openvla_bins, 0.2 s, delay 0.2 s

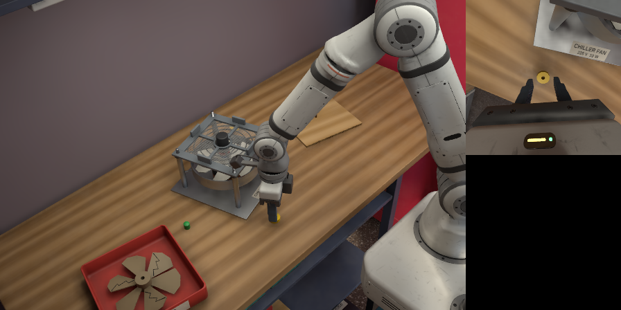R 103 135 1188, 9 74 67, 23 -67 71, 42. Camera 941, -9 -74 -66

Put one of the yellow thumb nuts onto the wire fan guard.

129 132 133 128 128 128 97
